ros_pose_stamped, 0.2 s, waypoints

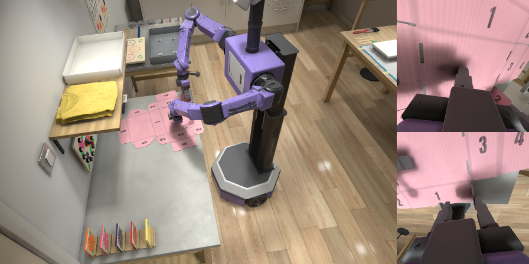R 361 -214 85, 0 7 -100, 0 -100 -7, 52. L 464 -85 16, 1 -44 -90, 1 -90 44, 0. Base. Camera 616 1045 1150, -16 -65 -74, -95 30 -6
right_pose: {position: {x: 0.3608, y: -0.2138, z: 0.0850}, orientation: {x: -0.999, y: -0.002, z: -0.001, w: 0.036}}
right_gripper: {position: 0.0520}
left_pose: {position: {x: 0.4643, y: -0.0852, z: 0.0157}, orientation: {x: 0.974, y: 0.004, z: 0.004, w: 0.227}}
left_gripper: {position: 0.0000}
base: {forward: 0.0000, left: 0.0000, turn_left: 0.000}

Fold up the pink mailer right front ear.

right_pose: {position: {x: 0.3626, y: -0.1758, z: 0.0738}, orientation: {x: -0.999, y: -0.004, z: 0.000, w: 0.043}}
right_gripper: {position: 0.0519}
left_pose: {position: {x: 0.4636, y: -0.0856, z: 0.0072}, orientation: {x: 0.975, y: 0.005, z: 0.000, w: 0.224}}
base: {forward: 0.0000, left: 0.0000, turn_left: -0.001}
